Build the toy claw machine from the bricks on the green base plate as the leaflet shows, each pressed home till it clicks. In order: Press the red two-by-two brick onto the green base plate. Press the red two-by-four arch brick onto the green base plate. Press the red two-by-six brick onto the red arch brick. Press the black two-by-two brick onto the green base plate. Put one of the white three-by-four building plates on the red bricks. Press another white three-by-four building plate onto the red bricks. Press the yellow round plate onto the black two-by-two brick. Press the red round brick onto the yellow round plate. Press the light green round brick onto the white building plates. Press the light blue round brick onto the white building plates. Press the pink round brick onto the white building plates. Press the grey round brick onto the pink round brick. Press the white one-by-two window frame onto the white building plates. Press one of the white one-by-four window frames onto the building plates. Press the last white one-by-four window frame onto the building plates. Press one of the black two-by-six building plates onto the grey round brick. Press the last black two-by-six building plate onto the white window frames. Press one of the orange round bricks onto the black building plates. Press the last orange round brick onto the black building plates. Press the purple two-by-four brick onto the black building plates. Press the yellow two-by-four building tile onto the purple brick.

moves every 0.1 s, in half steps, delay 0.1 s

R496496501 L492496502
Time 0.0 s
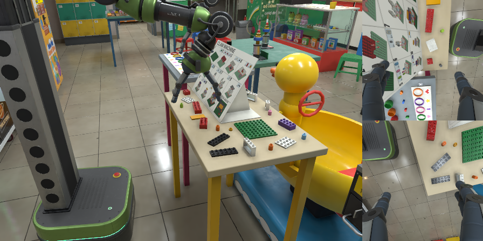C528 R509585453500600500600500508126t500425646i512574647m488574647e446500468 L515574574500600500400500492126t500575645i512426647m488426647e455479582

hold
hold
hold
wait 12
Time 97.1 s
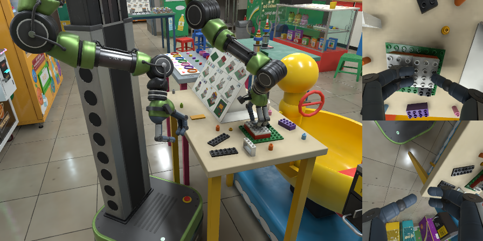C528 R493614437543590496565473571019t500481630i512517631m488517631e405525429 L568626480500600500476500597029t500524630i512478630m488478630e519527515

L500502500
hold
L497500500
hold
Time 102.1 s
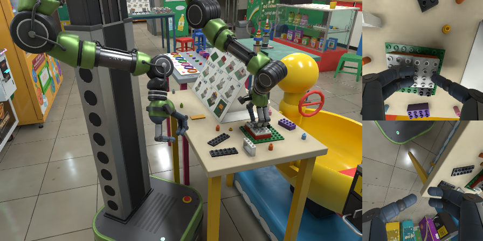C528 R493615437542590496565473571019t500481630i512517631m488517631e405525429 L568627480500600499477501597029t500524630i512478630m488478630e519527515

Li500507498m500507497
L499498504t500488494m500508496
Lt500487493i500508497m500509496
L501498504t500488494m500508496
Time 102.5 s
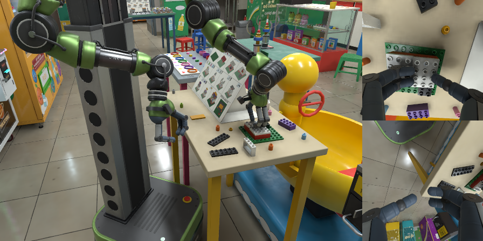C528 R493615437543590496565472571019t500481630i512517631m488517631e405525429 L568627481500600499477501597029t500524630i512478630m488478630e518527515

L501500501t500490495i500506498m500507497
L503500500
L500498500
hold
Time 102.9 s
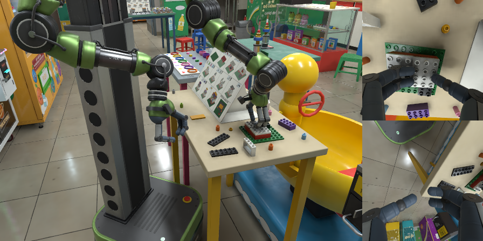C528 R493615437543590496565473571019t500481630i512517631m488517631e405525429 L568627480500600499477501597029t500524630i512478630m488478630e519527515

L497504500
L497512500
L497518500
L499524501t500489495i500506499m500507497
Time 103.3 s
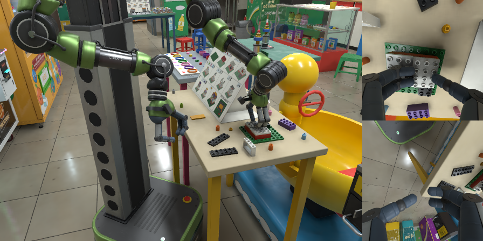C528 R492614437543590496565473571019t500481630i512517631m488517631e405525429 L568627480500600500477500597029t500525630i512479629m488478630e519527515

L497530503t500487494i500507499m500507498
L497534503t500486494i500507499
Lm500507499
hold
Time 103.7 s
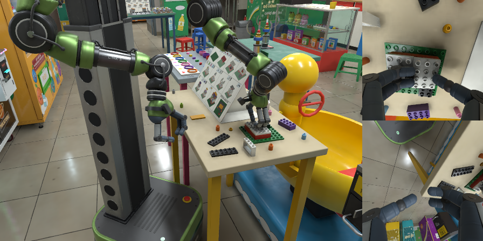C528 R492614438543590496565472571019t500481630i512517631m488517631e405525429 L568628480501600500477500597030t500526628i512479628m488479628e521526513

hold
hold
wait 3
L496518504
L496506504
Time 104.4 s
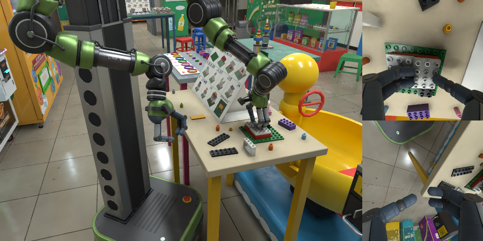C528 R492614438543590496565472571019t500481630i512517631m488517631e405525429 L568628480501600500477501597030t500526628i512479628m488479628e521526513

L497500503
L497496503
L497494503
Li500508498m500508498
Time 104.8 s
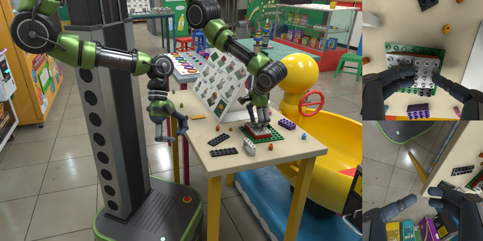C528 R493615437542590496565473571019t500481630i512517631m488517631e405525429 L568627480500600499477501597029t500525630i512479629m488478630e519527515

Lt500490495i500506498m500506498
L499498501t500490496
hold
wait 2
L499496501
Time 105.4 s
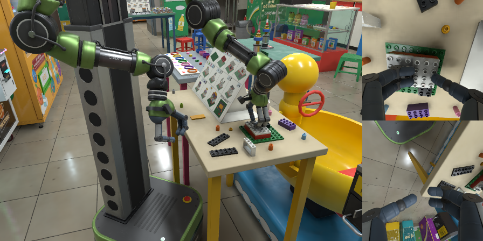C528 R493614437542590496565473571019t500481630i512517631m488517631e405525429 L568627480500600500477500597029t500524630i512478630m488478630e519527515

L500492503
L500496503
L501502501
hold
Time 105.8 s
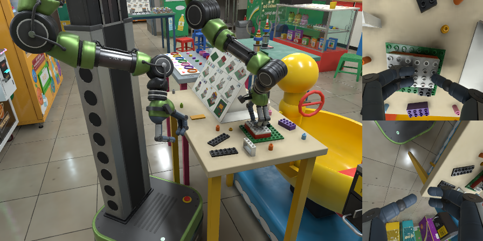C528 R493614437543590496565473571019t500481630i512517631m488517631e405525429 L568626481500600500477500597029t500524630i512478630m488478630e519527515

L501504501
hold
L499500501
L497500500i500507498m500507497
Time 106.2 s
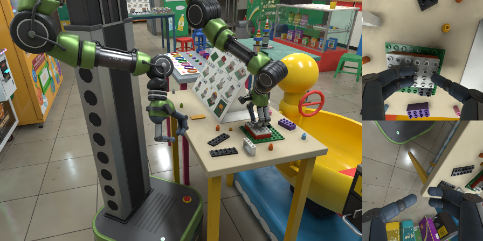C528 R493615437543590496565473571019t500481630i512517631m488517631e405525429 L569627480500600500477500597029t500524630i512478630m488478630e519527515

Li500506498
L496500501
hold
L496498504
hold
L499498504
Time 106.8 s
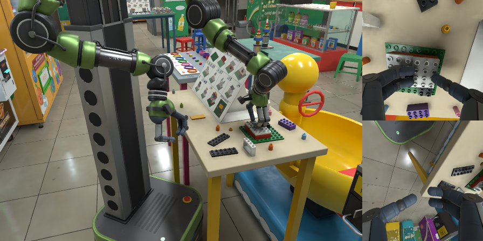C528 R493615437543590496565473571019t500481630i512517631m488517631e405525429 L568627481500600500477500597029t500524630i512478630m488478630e518527515

L503500503
hold
L503498500
L500498500
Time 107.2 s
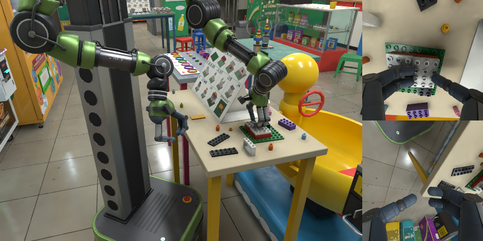C528 R493615437543590496565473571019t500481630i512517631m488517631e405525429 L569627481500600499477500597029t500524630i512478630m488478630e519527515

L497498500
L497504500
L497512500
L499518501
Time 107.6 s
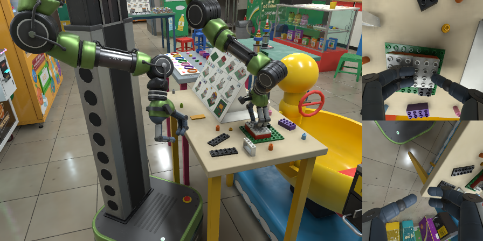C528 R493614437543590496565473571019t500481630i512517631m488517631e405525429 L569627481500600500477500597029t500525630i512479629m488478630e519527515

L499524501t500489494i500507498
L497530503t500487494m500507498
L497534503t500486494i500507499m500508499
Lm500507499
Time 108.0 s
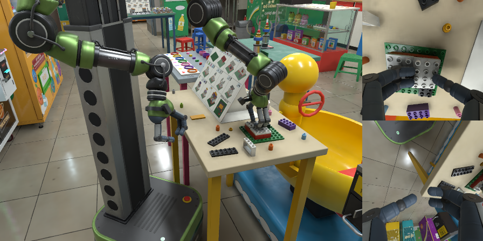C528 R492614438543590496565472571019t500481630i512517631m488517631e405525429 L569627480500600500477500597029t500526628i512479628m488479628e521526513

hold
hold
hold
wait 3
L497518503
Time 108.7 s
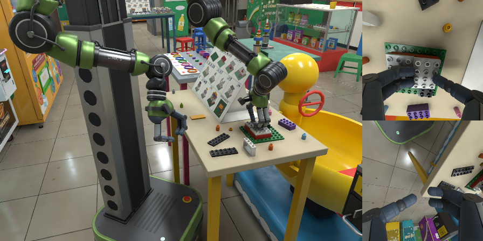C528 R492614438543590496565472571019t500481630i512517631m488517631e405525429 L569628480501600500477500597030t500526628i512479627m488479628e521526513

L497506503
L497500503
L497496503
L497494503m500508498
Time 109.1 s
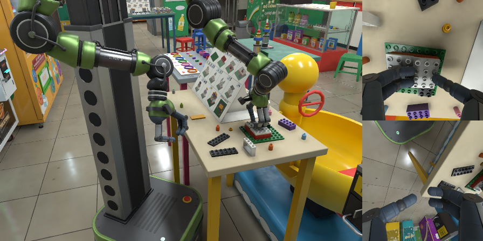C528 R493615437542590496565473571019t500481630i512517631m488517631e405525429 L569627480500600499477500597029t500525629i512479629m488479629e519527515

Li500508498
Lt500488495i500507498m500507498
L499498501t500490496i500506498m500507498
hold
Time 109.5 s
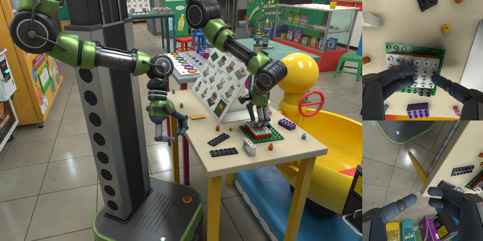C528 R493614437543590496565472571019t500481630i512517631m488517631e405525429 L568627481500600499477501597029t500524630i512478630m488478630e519527515

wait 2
L499496501
L500492503
L500496503
L501502501
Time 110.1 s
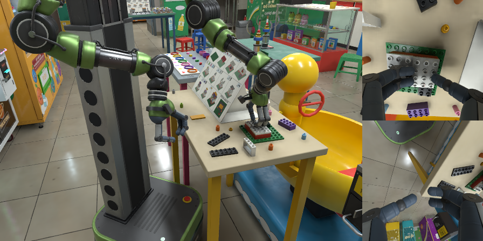C528 R493615437543590496565473571019t500481630i512517631m488517631e405525429 L569626481500600500477500597029t500524630i512478630m488478631e518527516

L501504501
L501504501
hold
L500500500
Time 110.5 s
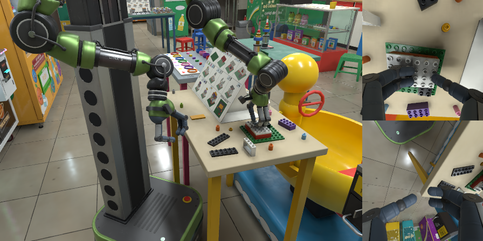C528 R493615437543590496565473571019t500481630i512517631m488517631e405525429 L569627481500600499477501597029t500524630i512478630m488478630e519527515

L497500500i500507498m500507497
L496500499i500506498
L494500500
L494500503
L496498504
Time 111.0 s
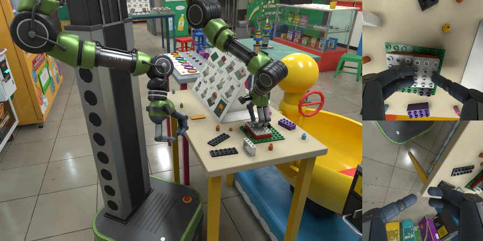C528 R493615437542590496565473571019t500481630i512517631m488517631e405525429 L569627480500600499477501597029t500524630i512478630m488478630e519527515

L497498506
L501498504
L503500503
hold
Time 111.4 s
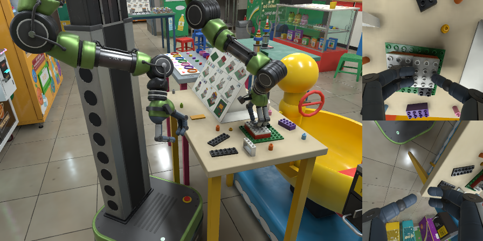C528 R493615437543590496565472571019t500481630i512517631m488517631e405525429 L568627481500600500477500597029t500524630i512478630m488478630e519527515

L501500501
L500498500
hold
L497504500
L497512500
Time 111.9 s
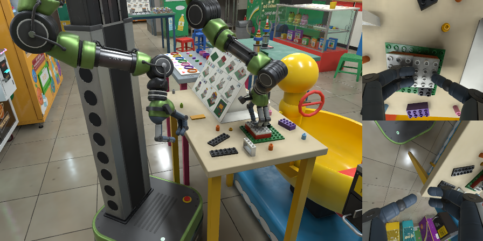C528 R493615437543590496565473571019t500481630i512517631m488517631e405525429 L569627481500600500477500597029t500525630i512479629m488478630e519527515

L497518500
L497524503t500489495m500507497
L497530503t500487494i500507499m500507498
L497534503t500486494i500507499m500508498
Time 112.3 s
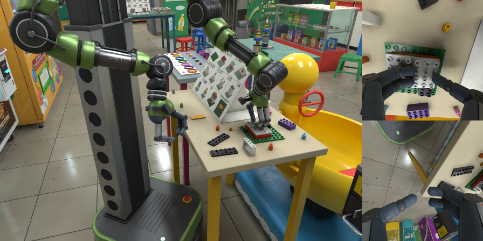C528 R492614438543590496565472571019t500481630i512517631m488517631e405525429 L569627481500600500477500597029t500525629i512479628m488479628e521526514

L497534503
hold
hold
hold
hold
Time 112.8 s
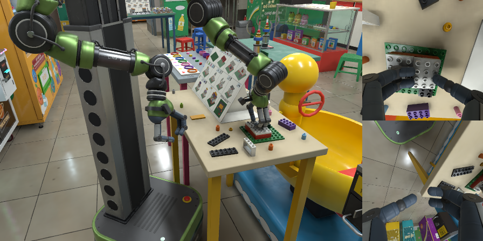C528 R492614438543590496565472571019t500481630i512517631m488517631e405525429 L569628480501600500477500597030t500526628i512480627m488479628e521525513

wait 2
L497524503t500492498i500503500m500504500
L499514501t500501500i500501500m500501500
L499506501i500500501m500500501
L499496501t500501501i500497503m500497503
L500486503t500498501i500498503m500498503
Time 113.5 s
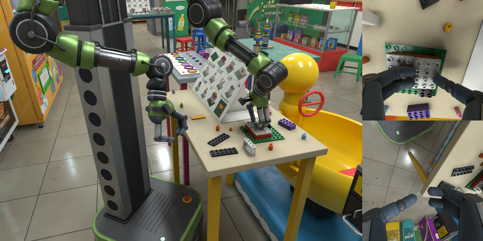C528 R492615437543590496565472571019t500481630i512517631m488517631e405525429 L569628480500600500477500597030t500527627i512480627m488480627e520526514

L500480503t500495500i500500502m500501502
L496480510t500491497i500504499m500505499
L493486518t500490495i500508497m500508497
L495494517t500491496i500508497m500507497
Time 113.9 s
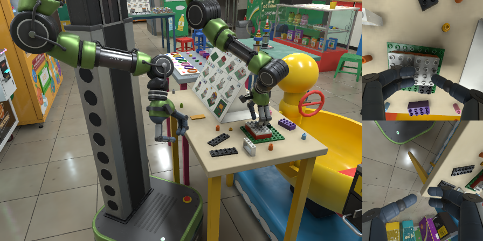C528 R493614437543590496565472571019t500481630i512517631m488517631e405525429 L569625481500600500477500597023t500521627i512481629m488481629e517528517

Lt500499504i500501502m500501502
L500502503t500503505i500496503m500497503
L500504500t500501503i500500502m500501502
L500510500t500501501i500499501m500499501
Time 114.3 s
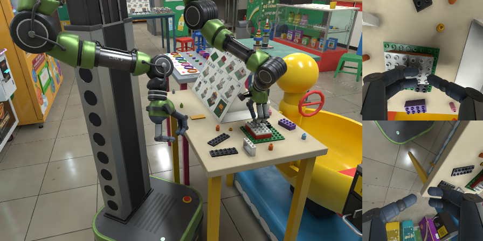C528 R493614437542590496565473571019t500481630i512517631m488517631e405525429 L569625483500600500477500597018t500518629i512483630m488484630e517528518

L497516500t500497499i500502500m500502500
L496522501t500500501i500500501m500499501
L497522503
L499498501i500498502
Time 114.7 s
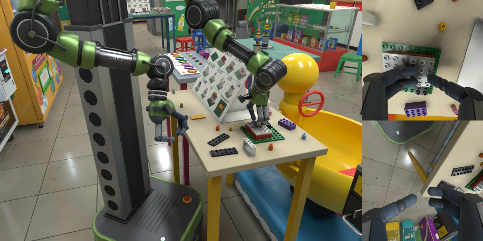C528 R492614437543590496565472571019t500481630i512517631m488517631e405525429 L569626482500600500477500597014t500517628i512485629m488486629e518527516

Lm500497502
Lm500497502
Li500498502
Lm500497501
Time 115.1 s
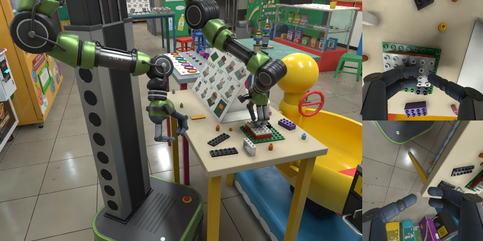C528 R493615437542590496565473571019t500481630i512517631m488517631e405525429 L569626482500600500477500597016t500518629i512484630m488484630e518528517

L497502503i500497502
L497508503
L494516503m500498501
L494522503
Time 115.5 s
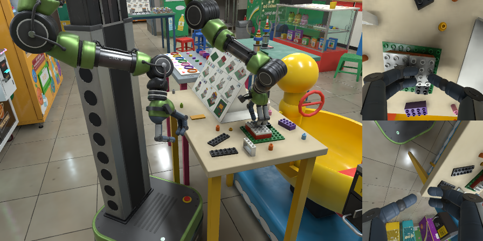C528 R492614437543590496565472571019t500481630i512517631m488517631e405525429 L569626482500600499477501597017t500518629i512484630m488483630e518528516

L494528503m500498502
L494534503
L494538506i500497504m500498503
Lt500500503i500497504
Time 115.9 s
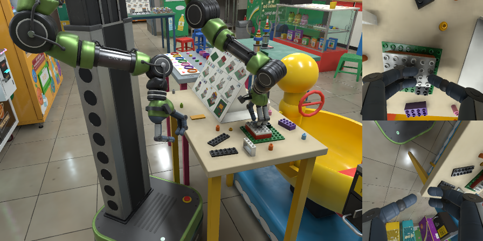C528 R492614438543590496565472571019t500481630i512517631m488517631e405525429 L569627482501600500477500597017t500517627i512483629m488483630e519527515

Lm500499503
Lt500501505
L494534503i500497505m500499504
Lt500501506
Lm500500504
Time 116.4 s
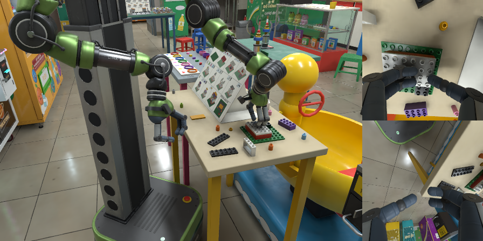C528 R492614438543590496565472571019t500481630i512517631m488517631e405525429 L569627482501600500477500597017t500517627i512483629m488483630e519527515

Lt500501507i500497505
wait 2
Lt500502506
Lt500502506i500497504
Lt500502507
L494530503
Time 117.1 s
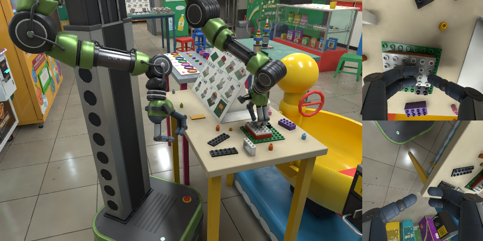C528 R492614438543590496565472571019t500481630i512517631m488517631e405525429 L569627482501600500477500597016t500517628i512484631m488483631e519527515

L494520503m500500502
L494510503t500503506i500497503m500500501
L496502501
L496492501t500505505i500498501m500500499
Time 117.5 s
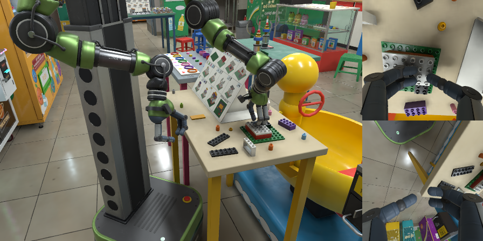C528 R492615438543590496565473571019t500481630i512517631m488517631e405525429 L569626482500600500477500597016t500516631i512482634m488483633e518528516

L496482501t500504504i500501500m500502498
L493472504499502499500t500503502i500503497
L492464503496506496500t500499497
L482472502490520490500t500498495m500500499
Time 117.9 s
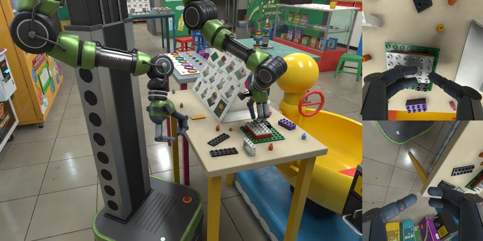C528 R493614437542590496565472571019t500481630i512517631m488517631e405525429 L568623482500600500478500598019t500519635i512483632m488484631e516529518

L469484500484536485500i500501499
R499500501 L445496499484566485500t500499497
L426502498490590487500t500499499
L414514503503604494500
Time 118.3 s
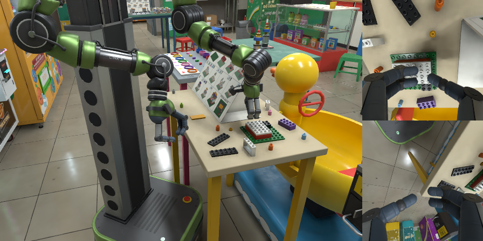C528 R493614437542590496565473571019t500481630i512517631m488517631e405525429 L562620482507599490506509599016t500517630i512484631m488484630e504533528

L412524510514600500500
L427536518520580505500
L447542521520556505500
L469540517513530504500
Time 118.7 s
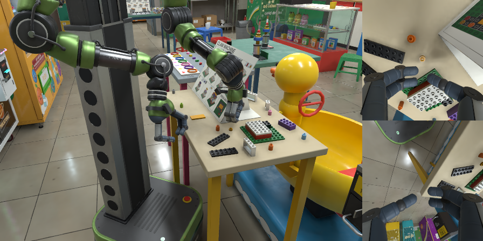C528 R492614437543590496565472571019t500481630i512517631m488517631e405525429 L547625484501600497561501579015t500516630i512484631m488484630e493535539

L486530509
L496516504
hold
L499502501
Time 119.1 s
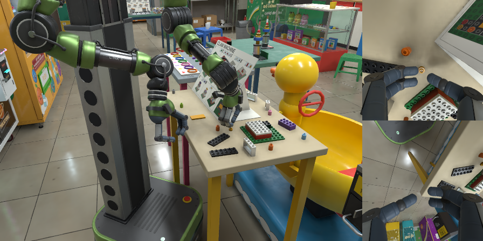C528 R493614437543590496565473571019t500481630i512517631m488517631e405525429 L545629485500600500565500576015t500516630i512484631m488484630e493535538

hold
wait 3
L500506497
L501514496501500501500
L501522496
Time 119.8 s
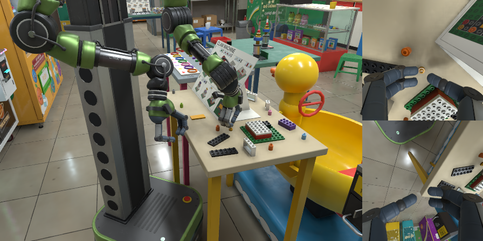C528 R492614437543590496565473571019t500481630i512517631m488517631e405525429 L545630485500600500565500576015t500516630i512484631m488484630e494535537

L500526497
L500524497
L500518500
hold
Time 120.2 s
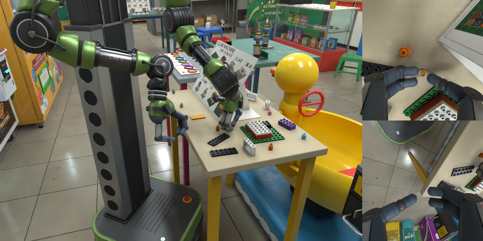C528 R493614437543590496565473571019t500481630i512517631m488517631e405525429 L545634484500600501565500576015t500516630i512484631m488484630e496534534

L499504501
hold
hold
hold
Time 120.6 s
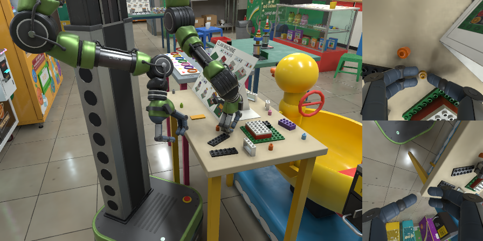C528 R492614437543590496565473571019t500481630i512517631m488517631e405525429 L545635484500600501565500576015t500516630i512484631m488484630e496534534

Lt500495500i500505500m500505500
hold
Lt500495500i500505500m500505500
Lt500495500i500505500m500505500
Lt500499500i500501500m500502500
Lt500498498i500502498m500501499
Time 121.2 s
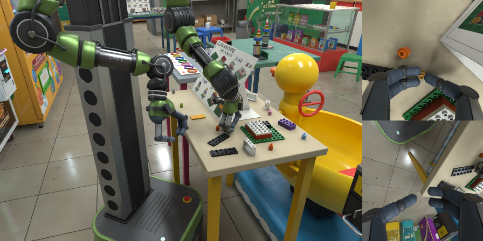C528 R492614437543590496565472571019t500481630i512517631m488517631e405525429 L545635484500600500565500576005t500511630i512489632m488489631e496534534

hold
hold
hold
L500498500t500499500
L500496500
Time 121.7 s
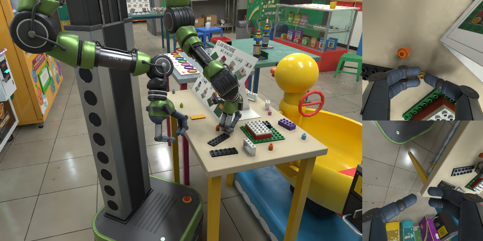C528 R493614437543590496565473571019t500481630i512517631m488517631e405525429 L545635484500600501565500576005t500511629i512489631m488489631e496534534

L500490500
L501484501
L506466503501494501500m500502499
L516450501504482501500
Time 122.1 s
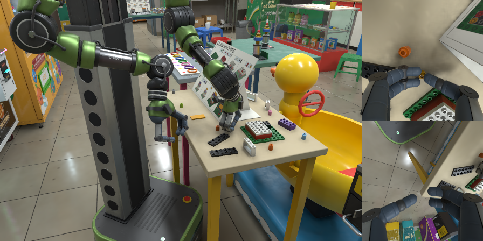C528 R493614437543590496565472571019t500481630i512517631m488517631e405525429 L545634484500600501565500576004t500511629i512489630m488489631e496534534

L542436499511454505500
L571434499514426508500
L603444503510398507500
L623462511506384500500
